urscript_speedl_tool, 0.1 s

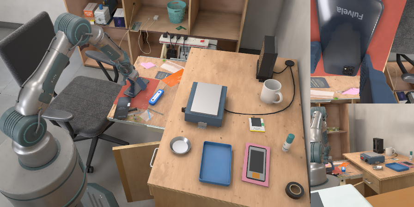R -190 1097 1231, 10 92 38, -83 -13 54, 73. Camera 1115, -4 72 69, 100 6 0

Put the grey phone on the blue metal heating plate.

speedl(in_tool([-0.028, 0.013, -0.059, 0.00, 0.00, 0.00]), a=5)
rq_move(82)
